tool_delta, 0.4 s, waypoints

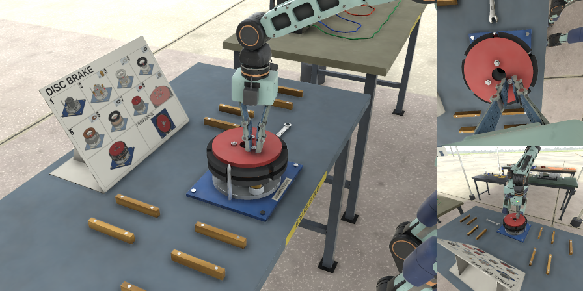R 70 620 988, 0 100 0, 96 0 -29, 12. Base. Camera 758, -1 53 84, 100 3 0

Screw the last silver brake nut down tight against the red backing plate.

R502499499500500533510 B500500500
